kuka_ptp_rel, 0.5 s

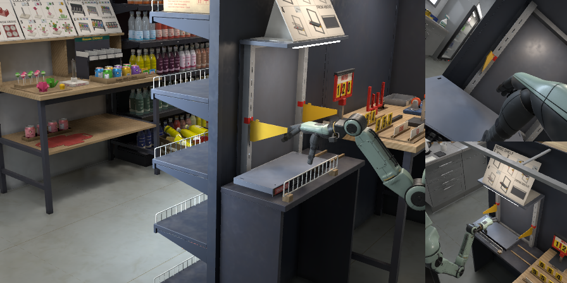R joints -91 22 118 -16 -74 11, 111 654 140, 14 49 -86, 24 83 50, 115, tips 19 -13 148, 27 125 149, 5 126 150, -16 126 146. Torso joints 389. Base. Camera -1874 183 755, 88 37 -28, 39 -92 1

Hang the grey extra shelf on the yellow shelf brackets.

PTP_REL {A1 0.20, A2 -0.67, A3 -2.05, A4 0.25, A5 1.78, A6 0.59}
